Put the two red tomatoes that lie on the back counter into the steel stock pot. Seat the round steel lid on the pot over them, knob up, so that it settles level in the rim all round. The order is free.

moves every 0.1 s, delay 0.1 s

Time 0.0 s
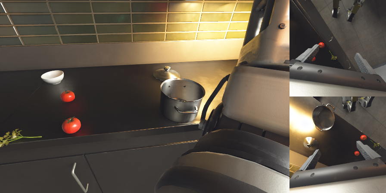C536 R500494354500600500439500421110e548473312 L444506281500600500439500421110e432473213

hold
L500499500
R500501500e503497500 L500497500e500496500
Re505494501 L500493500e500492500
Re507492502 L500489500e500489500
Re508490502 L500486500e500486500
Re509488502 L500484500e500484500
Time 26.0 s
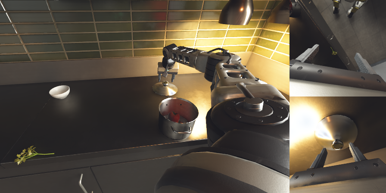C536 R532599430503593537400500510068e558541344 L444507281500600500439500421110e432473213

hold
R500501500
R501504502
R501509504
R500513506
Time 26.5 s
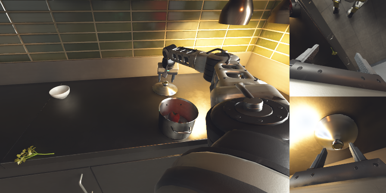C536 R533600431504593537401500510068e557541344 L444507281500600500439500421110e432473213

R500514506
R501512505
R500509504
hold
hold
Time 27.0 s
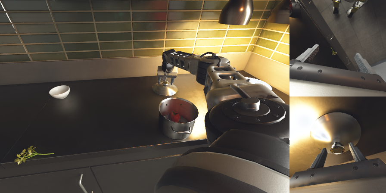C536 R533606434504593537401500510068e552544345 L444507281500600500439500421110e432473213

hold
R501500500500500500460
R501500500500500500460
R500500500500500500460
R499500500500500500460
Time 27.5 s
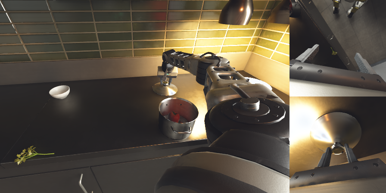C536 R533606434504593537401500510040e552544345 L444507281500600500439500421110e432473213

hold
R500500500
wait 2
R500494497
R500486494
R499473488
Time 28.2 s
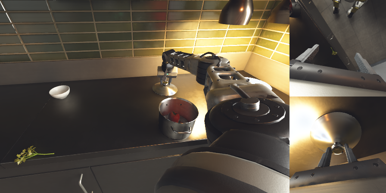C536 R533606433504593537401500510040e553544345 L444507281500600500439500421110e432473213

R499464481
R499459473
R499459468
R500462463
R500466458
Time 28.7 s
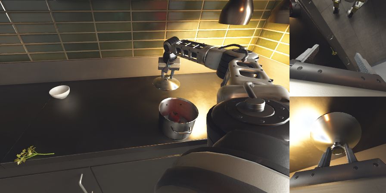C536 R532588422504593538401500510040e567537339 L444507281500600500439500421110e432473213

R500472454e530492479
R501478451e528496479
R502485449
R502490447
R502495446
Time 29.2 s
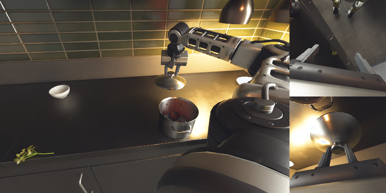C536 R533573398504592538401500510040e583532328 L444506281500600500439500421110e433472213

R502498446
R502500446e521499473
R502501447e518501474
R502503450e514499476
R502505455e512501478
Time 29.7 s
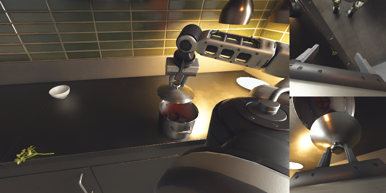C536 R534573369504592538401500510040e594531313 L444506281500600500439500421110e432473213

R501506467e509499483
R501507480e504499490
R501505491
R500502498
hold
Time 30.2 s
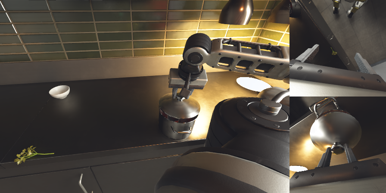C536 R534576354504593537401500510040e598530305 L444507281500600500439500421110e432473213

hold
hold
R500501500
R500503500
R500505500
R500505500
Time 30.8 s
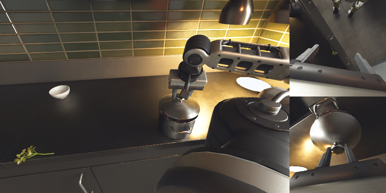C536 R534577354504593537401500510040e598530305 L444507281500600500439500421110e432473213

R500504500
R500504500
R500505500
R500505500
R500505500
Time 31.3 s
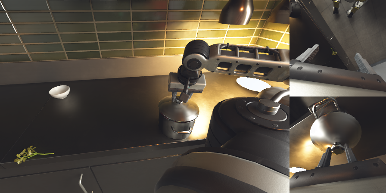C536 R534580355504593537401500510040e598530305 L444507281500600500439500421110e432473213

R500505499
R500504499
R500505499
hold
R500500500
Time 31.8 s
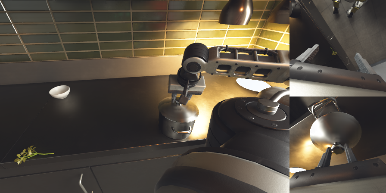C536 R534581355504592538401500510040e598530306 L444507281500600500439500421110e432473213

hold
hold
hold
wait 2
R500500500500500500528
hold
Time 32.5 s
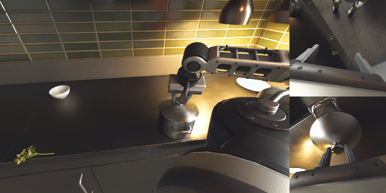C536 R534581355504593537401500510040e598530305 L444506281500600500439500421110e432473213

hold
hold
R500496499
R500489499
R500477498
R500464497
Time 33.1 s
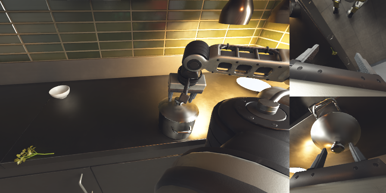C536 R534579354504593537401500510068e598530305 L444507281500600500439500421110e432473213

R499457491
R499457482
R499465478e499491500
R500478481e501487495
R500490488e500488495
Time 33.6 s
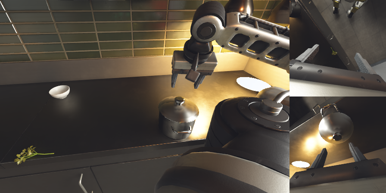C536 R534558348503593538401500510068e598529306 L444507281500600500439500421110e432473213

R500497495
hold
hold
hold
hold
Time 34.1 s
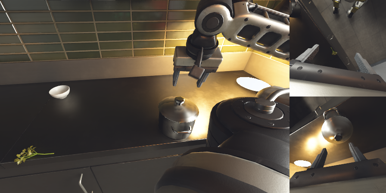C536 R534556345504593537401500510068e598526305 L444507281500600500439500421110e432473213

hold
hold
hold
hold
hold
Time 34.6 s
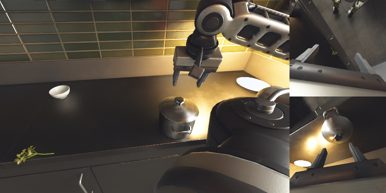C536 R534556345504593537401500510068e598526305 L444507281500600500439500421110e432473213

done
